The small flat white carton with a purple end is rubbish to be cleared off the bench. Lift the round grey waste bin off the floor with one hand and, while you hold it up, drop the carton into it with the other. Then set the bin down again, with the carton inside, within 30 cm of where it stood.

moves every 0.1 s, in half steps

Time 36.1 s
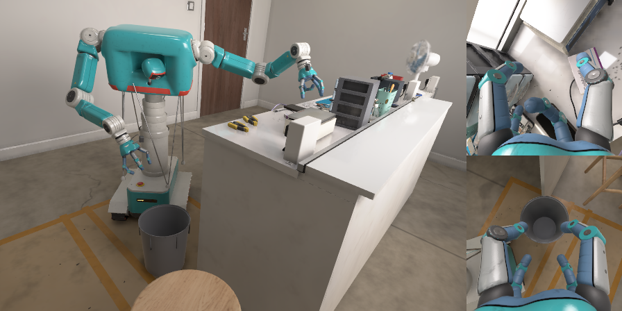C525 R414656530554582484424540448069t500458623i541500623m500541623r459500623e329603583 L599567571534582455420500440119t500568623i550500623m500436623r517500579e546561647

hold
hold
Lt500494500m500504500
Lt500493501m500507501
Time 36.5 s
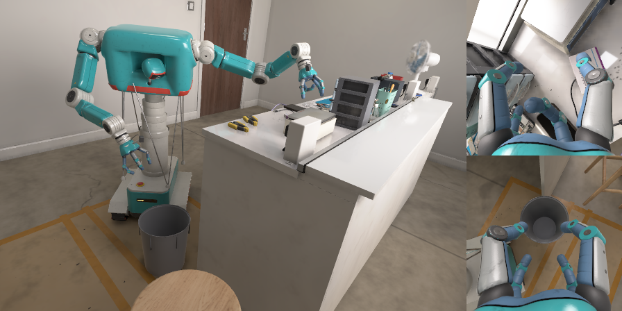C525 R414656530554582484424540448069t500458623i541500623m500541623r459500623e329603583 L599567571535582455420500440117t500567623i550500623m500436623r517500579e546561647

Lt500492501m500507501
Lt500492500m500506501
Lt500493500m500505500
Lt500494499
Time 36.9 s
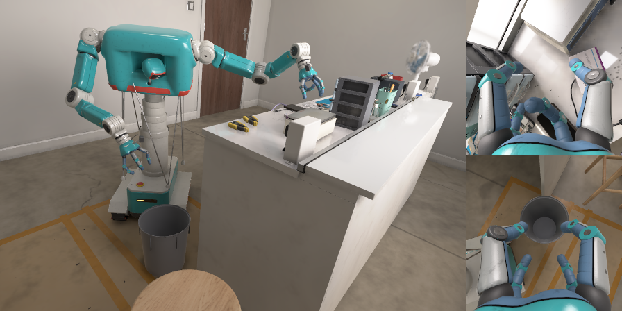C525 R414656530554582484424540448069t500458623i541500623m500541623r459500623e329603583 L599567571535582455420500440099t500556624i550500623m500444624r517500579e546561647

Lt500495500m500503500
Lm500503500
Lt500498500
hold
hold
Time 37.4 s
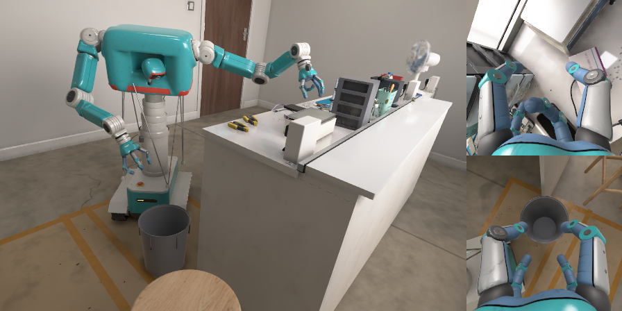C525 R414656530554582484424540448069t500458623i541500623m500541623r459500623e329603583 L599567571535582455420500440090t500551624i550500623m500448624r517500579e546561647

L492510500499506499500
L482520498500516497500e494520505
L465538492503522497500e490532510
L448552485504526496500e485538514
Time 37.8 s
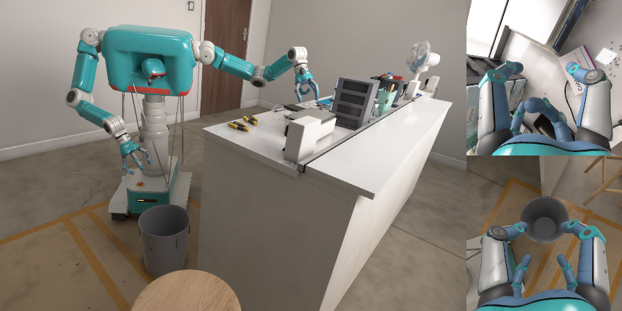C525 R414656530554583485424540448069t500458623i541500623m500541623r459500623e329603583 L593573570530582452413503450089t500551624i550500623m500448624r517500579e544565648

L443562485504528496500
L448566485503526497500
L462564486501522499500
L475554488500518497500
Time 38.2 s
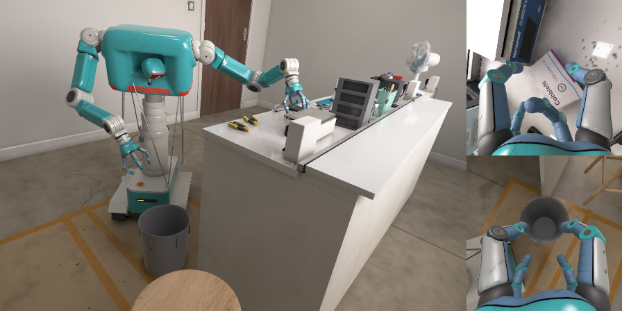C525 R414656530554583484424540448069t500458623i541500623m500541623r459500623e329603583 L583586566523582448406506467089t500551624i550500623m500448624r517500579e541573652

L486542491501514499500
L496532493501510499500
L500518497
hold
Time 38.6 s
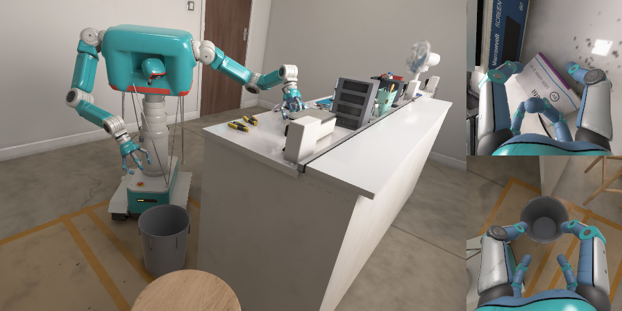C525 R414656530554583484424540448069t500458623i541500623m500541623r459500623e329603583 L582592565521583448404507472089t500551624i550500623m500448624r517500579e539576652

hold
hold
Lt500489500m500508500
Lt500488500
Lt500489500m500508500
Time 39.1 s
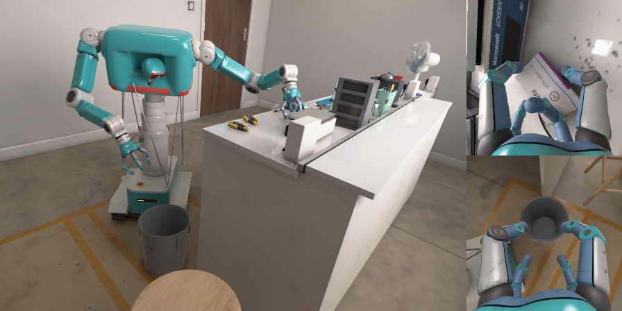C525 R414656530554582484424540448069t500458623i541500623m500541623r459500623e329603583 L582592565521583448404507472073t500541624i550500623m500454624r517500579e539576652

Lt500491500m500507500
Lt500491500m500506500
Lt500491500m500506500
Lt500491500m500506501
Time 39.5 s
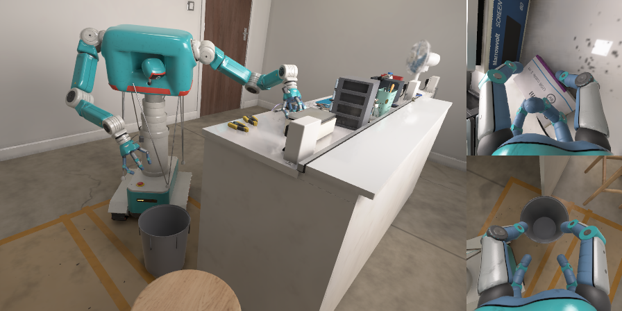C525 R414656530554582484424540448069t500458623i541500623m500541623r459500623e329603583 L582592565521583448404507472059t500532624i550500623m500459624r517500579e539576652

Lt500491500
L500502500t500490499m500506500
Lt500488497
Lt500485495
